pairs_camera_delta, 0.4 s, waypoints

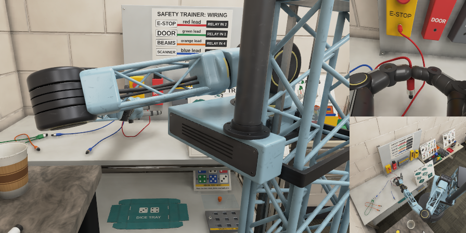R -189 -40 1249, 7 -4 100, 99 -8 -7, 0, tips 0 -6 158, 30 110 168, 0 14 160, -30 110 168. Camera 474, 1 -95 -30

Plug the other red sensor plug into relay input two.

position x=+1 y=-6 z=-2 rotation rx=-9.5 ry=+1.4 rz=+1.2 grip=+1 thumb thumb_x=+0 thumb_y=+8 thumb_z=-6 index index_x=+0 index_y=-2 index_z=+1 middle middle_x=+0 middle_y=-13 middle_z=-7 ring ring_x=+0 ring_y=-3 ring_z=+1
